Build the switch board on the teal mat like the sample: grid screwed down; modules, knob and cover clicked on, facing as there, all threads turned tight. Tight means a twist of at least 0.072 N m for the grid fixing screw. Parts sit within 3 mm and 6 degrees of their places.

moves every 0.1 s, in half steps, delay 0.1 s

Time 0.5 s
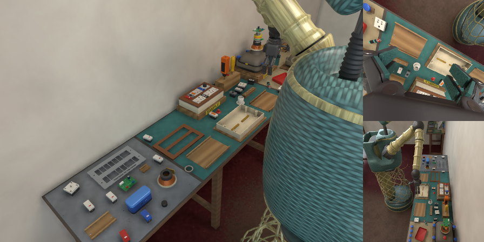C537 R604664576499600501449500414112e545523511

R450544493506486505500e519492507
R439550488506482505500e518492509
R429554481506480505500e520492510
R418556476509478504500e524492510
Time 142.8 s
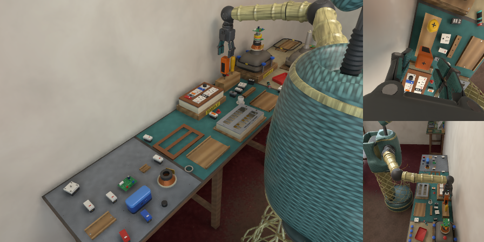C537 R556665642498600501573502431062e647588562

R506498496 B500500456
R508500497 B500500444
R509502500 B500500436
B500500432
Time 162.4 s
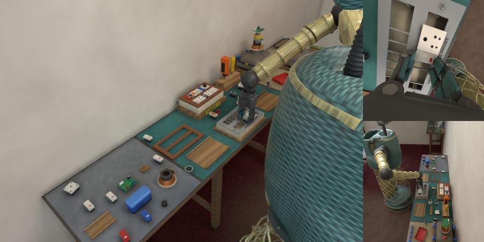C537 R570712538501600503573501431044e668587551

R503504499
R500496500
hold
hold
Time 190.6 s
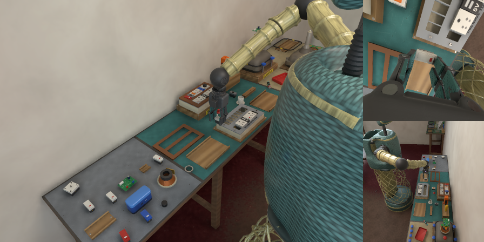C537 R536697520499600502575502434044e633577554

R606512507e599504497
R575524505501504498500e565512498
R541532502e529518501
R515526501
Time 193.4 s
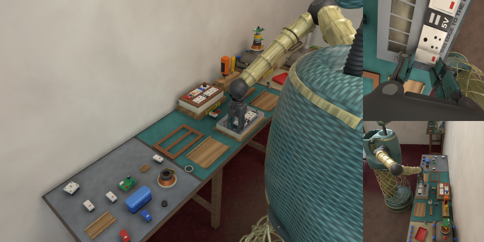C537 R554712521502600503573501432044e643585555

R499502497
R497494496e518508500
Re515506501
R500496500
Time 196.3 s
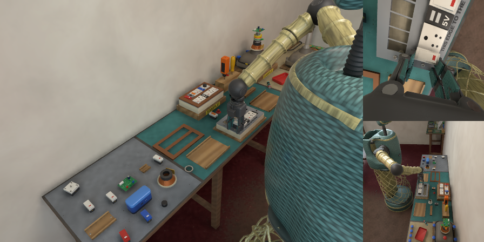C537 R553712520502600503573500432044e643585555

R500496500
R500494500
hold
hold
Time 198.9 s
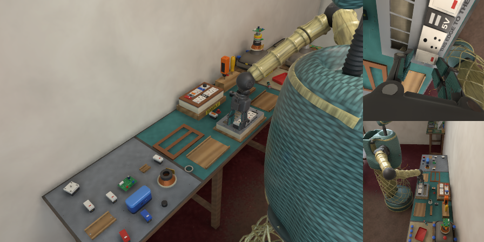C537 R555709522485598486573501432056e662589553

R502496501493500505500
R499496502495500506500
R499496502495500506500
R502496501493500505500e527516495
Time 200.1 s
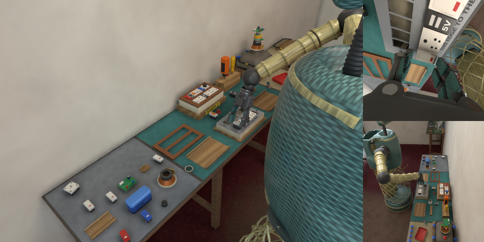C537 R556706523472592472573501432056e676595550

hold
hold
R501500498499500497500
R501502498500500496500
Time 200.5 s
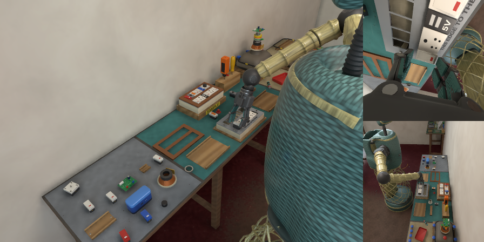C537 R556706523472592472573501432056e676595550

R498502499502500496500
hold
R501500498501502498500
R501500498501500498479
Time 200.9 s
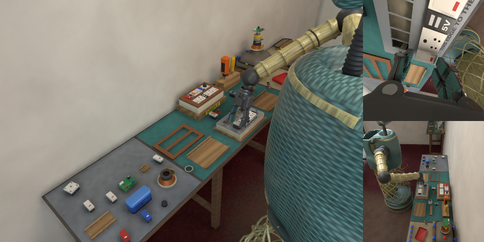C537 R556707523474593472573500432056e675595550

hold
R498500499500500500500
hold
R500498500
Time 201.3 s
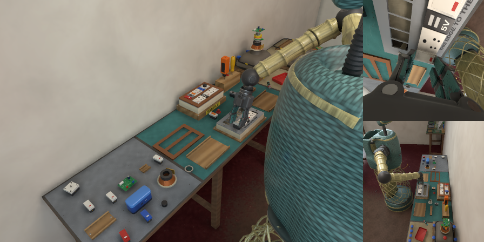C537 R556707523475593473573500431045e674594550

R502492501503500499500
R502486501504500497500
R500488500507500495500
R496494498509500491500
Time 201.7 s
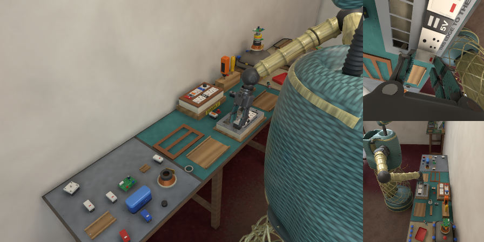C537 R556705523475593474573500431044e675593550

R495496497509500491500
R495498496509500491500
R497498496511500492500
R497498496511500492500e473488505
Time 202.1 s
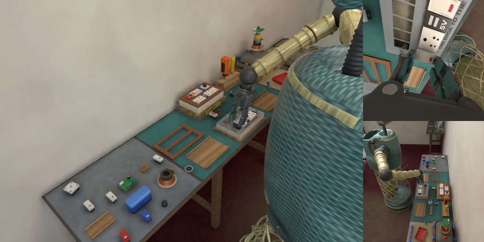C537 R555704523481596480573500431044e669589551

R495498496509500491500
R495498496509500491500
R497498496511500492500
R497498496511500492500
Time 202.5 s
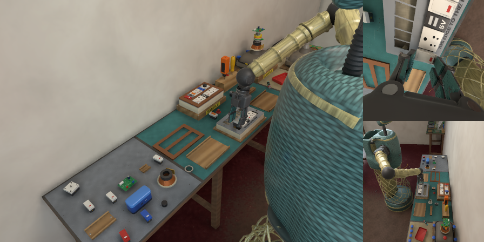C537 R555704522488598487573500431044e662586552

R495498496509500491500
R495498496508498493500
R495498496508498493500
R497498496511500492500
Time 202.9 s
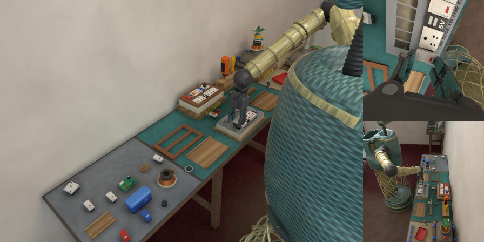C537 R554704522493600494573501432044e655582553

R497498496511500492500e468492502
R495498496508500493500
R497498496504500495500
hold
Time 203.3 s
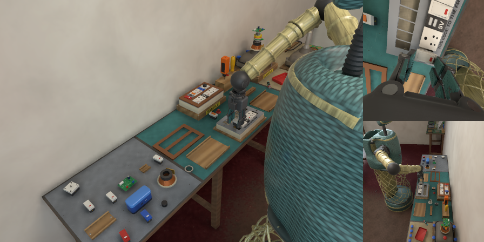C537 R553703521499600501573501432044e649580554

R500500500
hold
hold
hold
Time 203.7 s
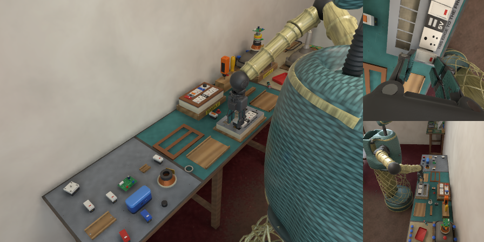C537 R553703521500600502573501432044e648580554

R501508498
R499518497500502500500
R499522497
R500518500
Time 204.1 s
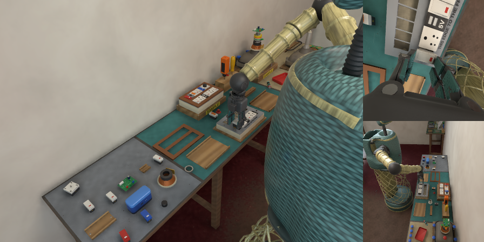C537 R553707521500600502573501431044e646581554

R500516500
R500520500
hold
R502522501
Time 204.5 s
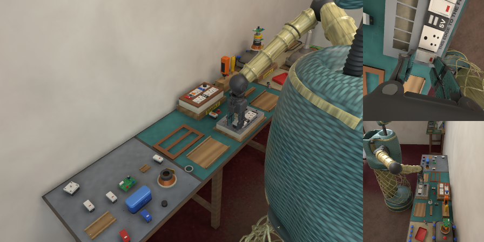C537 R553707521501600502573501431044e645581554

hold
hold
R502512501
R503504499e511508501
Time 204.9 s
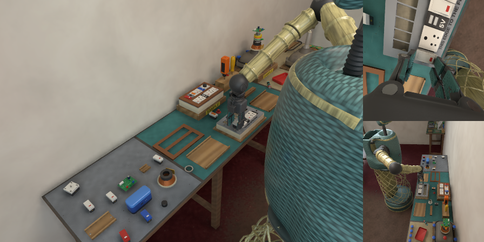C537 R553707521501600502573501431044e645581554

R504502500
R504504500
R502508501
R500510500
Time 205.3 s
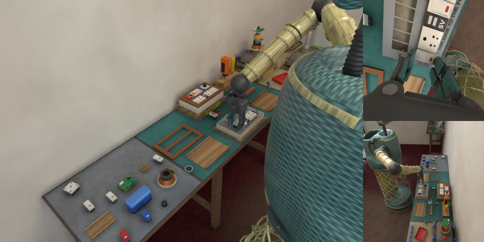C537 R554708521500600502573501431044e647582554

hold
hold
R500502500
hold
R498504499
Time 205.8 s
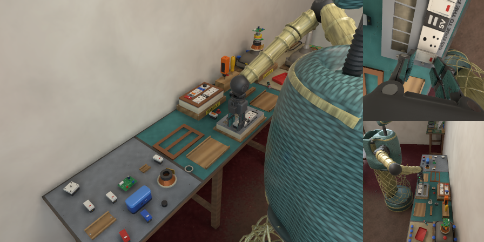C537 R554708521500600502573501431044e646582554

R498510499
R498518499
R498526499
R498530499e496524505
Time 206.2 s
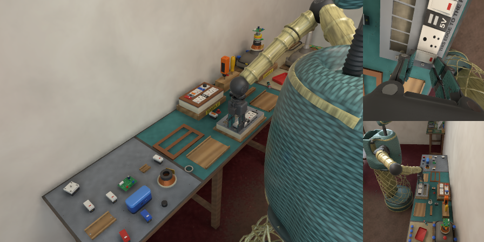C537 R554710521500600502573501431044e645583555

R498536499
R500538500
R500536500
hold
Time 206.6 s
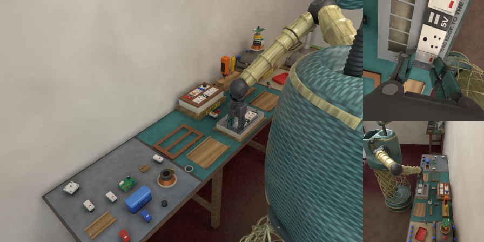C537 R554712521501600503573502431045e643585555

R500524500
R500512500
R500502500
R500494500
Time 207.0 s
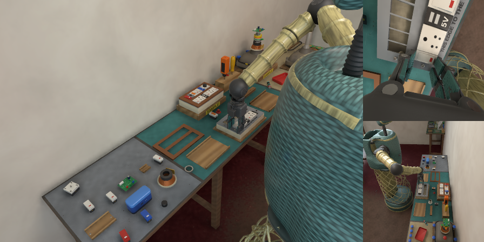C537 R554712521501600503573501431044e643584555

R500492500
hold
hold
R498498499
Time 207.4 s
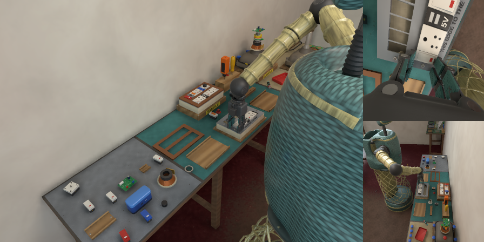C537 R554712521500600501573501431044e645584555

hold
R498500499
R498504499500500500510
R498502499500500500508
hold
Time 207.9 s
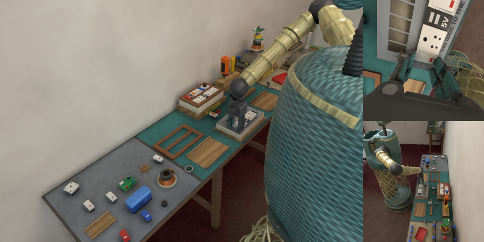C537 R554712521500600502573501431049e644584555

R501500498
R501498498e506504501
R498476499e514492498
R491454496e507476495
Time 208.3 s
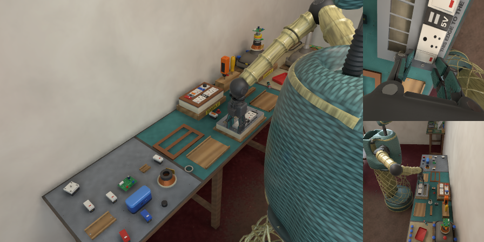C537 R554711521500600501573501431053e645584555

R461454483500498500500e470472497
R428466470e427482500
R407484462501496498500e400494500
R402496459500496500500e393500497
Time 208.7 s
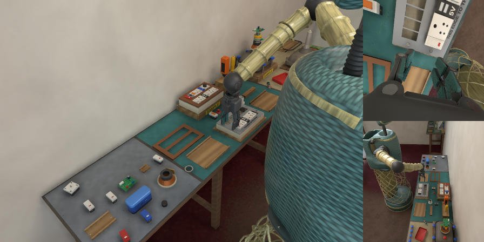C537 R543702517500600502573501432053e638580554

R405500458500496500500e396506494
R404500460e396508490
R404502460499498502500e401508485
R404500460499496502500e404512482
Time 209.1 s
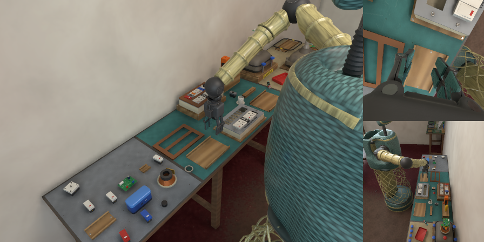C537 R521703508501600502575501434053e615581553

R406500459e409516481
R406500459500496500500e408516475
R404500460e408512469
R404500460501496503500e412512466
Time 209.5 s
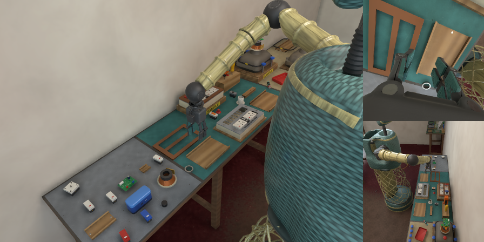C537 R501703499501600501577500436053e593584548

R405498458e416518466
R404498460501498503500e418518463
R404500460499496502500e418518458
R406502461e423524458
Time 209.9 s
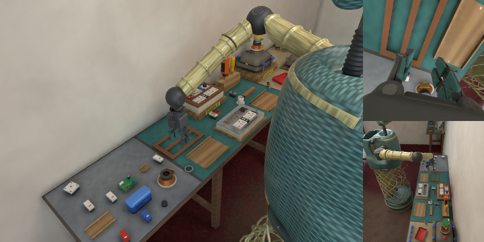C537 R479703491500600501578501438053e574587541

R407508462502496501500e425532457
R415522463
R440538473499498502500
R469544487
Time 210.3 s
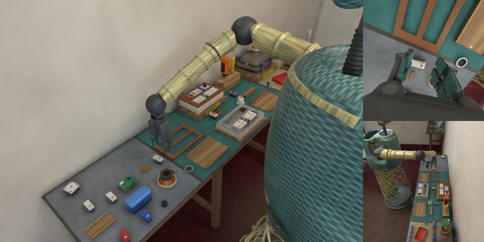C537 R460706482501600502580500440053e557593531

R492534498
R499518502
hold
hold
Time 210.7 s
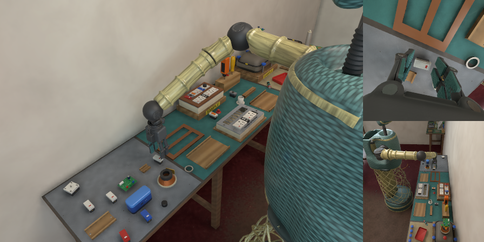C537 R457712482500600501580500440053e552598528

hold
R502500501
hold
hold
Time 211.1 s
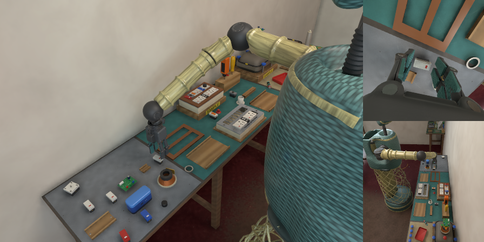C537 R457712482500600501580501440053e553598528

R500512500e498512499
R499524502500498500500e496520498
R500528500e495520497
R500520500e496512498
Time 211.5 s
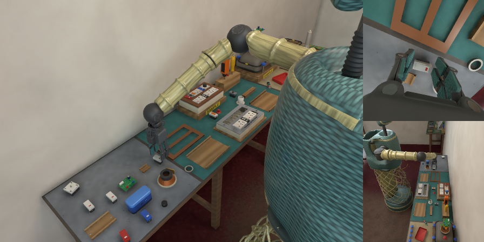C537 R457716482500600501581501441053e552601528

R501512498e498508499
Re500504500
hold
R500500500500500500482
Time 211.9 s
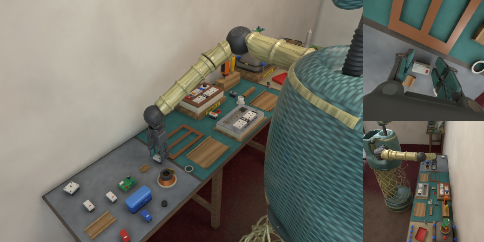C537 R457718482500600501581501441053e552602527

R500500500
hold
hold
R500496500
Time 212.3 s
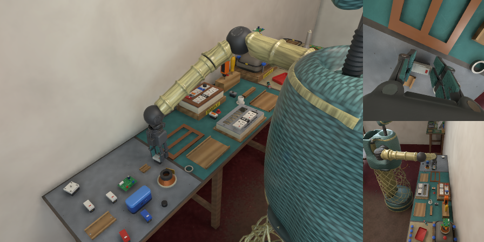C537 R457718482500600501581501441044e552602527

R500474500
R502446501e512468508
R513418506e523448513
R526408515e538442523
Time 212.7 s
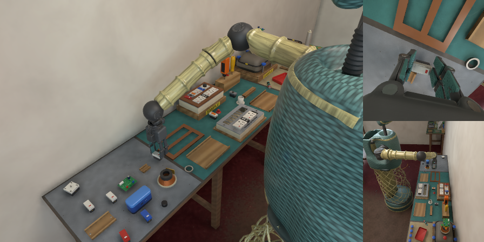C537 R458710482500600501581501441044e553598528

R554432531500502500500e555448533
R577462546e574460545
R591486555e585476550
R595496557499502497500e585480545
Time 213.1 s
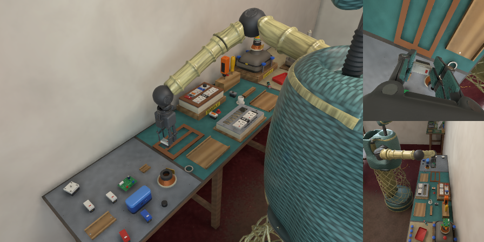C537 R471697490499600502580502440044e565587535

R597502556499504497500e586482542
R595500555e590484539
R595498557501502498500e595486537
R595500557501502498500e597490534
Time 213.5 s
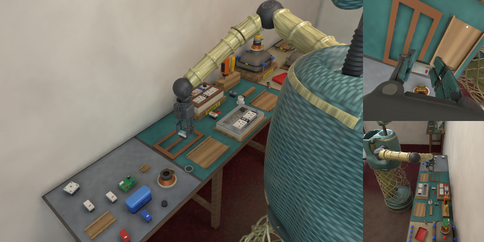C537 R492697502499600501579501439044e585583545

R595500557500502500500e599492530
R593500556500504500500e597492525
R595500557e600492519
R595500555501502498500e599494515
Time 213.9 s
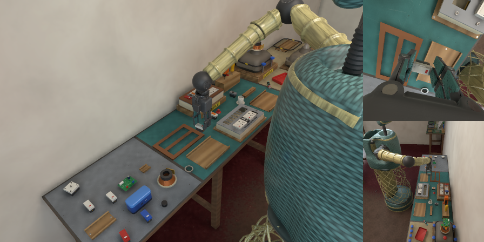C537 R513697514499600502577502437044e607580552

R594500554501502498500e601494511
R593498556499502497500e607492508
R593500556498504499500e606500502
R595500555e610500498
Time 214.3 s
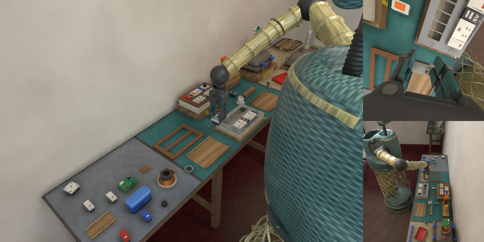C537 R534697526500600501576501436044e631579554

R594498554501502498500e605500493
R594500554501502498500e605502489
R593500556e608502483
R595500557501504498500e608506479
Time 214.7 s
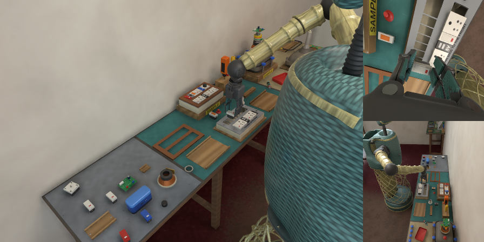C537 R557697540499600501575501434044e661580552

R594498554e605514475
R593498556501502498500
R593504556501502498500
R586510551e586518469
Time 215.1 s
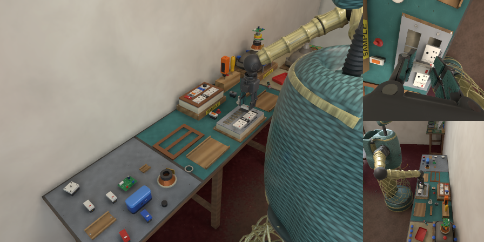C537 R576697551500600501574501433044e679582547

R560522536500502500500
R534530521
R511524510
R500512500
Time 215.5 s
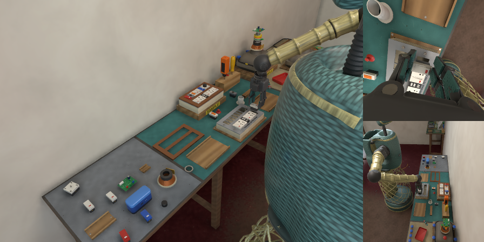C537 R588703558500600501573501432044e692586542

hold
hold
hold
hold
